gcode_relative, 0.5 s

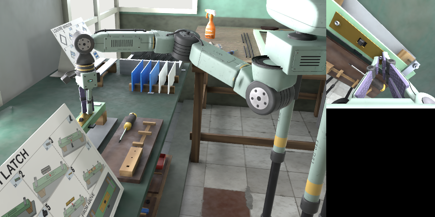R 817 -186 911, 0 0 -100, 48 -88 0, 7. Base. Camera 599 956 1419, -4 -91 -41, -100 4 1

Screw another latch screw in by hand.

G91 G1 X0.0 Y0.0 Z0.0 A0.0 B0.0 C0.0 S22.6
